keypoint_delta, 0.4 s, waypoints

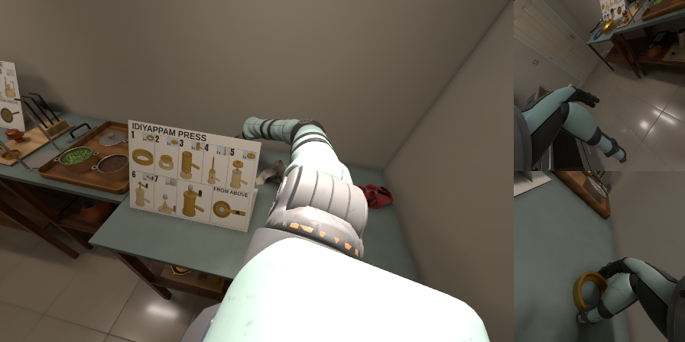R -63 598 696, 0 100 0, -79 0 61, 69, tips 13 -1 105, 20 80 106, 5 81 105. L -516 385 -171, 0 100 0, 92 0 -40, 81, tips 13 10 103, 18 -89 104, 3 -90 105. Base. Head -66 44. Camera 612, 5 71 70, 100 -6 0

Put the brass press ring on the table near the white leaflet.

R500500500483500513517500487t500520500i500491501m500489500 L500500500500500500500500500
